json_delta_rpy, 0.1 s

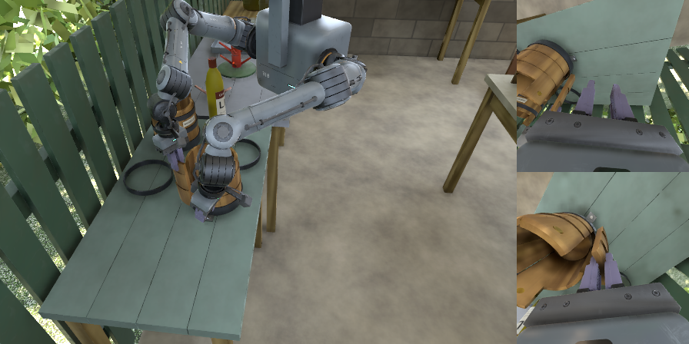R 565 3 229, -2 7 -100, 100 4 -2, 13. L 646 256 267, 1 -35 -94, 95 29 -10, 30. Base. Camera 988 820 970, -52 -54 -66, -72 70 -1

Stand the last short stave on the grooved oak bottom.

{"right": {"position": {"x": -9.1, "y": -1.1, "z": -2.1}, "rotation": {"roll": -1.3, "pitch": -0.4, "yaw": -2.2}, "grip": 0.00}, "left": {"position": {"x": 0.5, "y": -0.4, "z": -1.0}, "rotation": {"roll": 2.4, "pitch": -0.9, "yaw": 0.4}}}
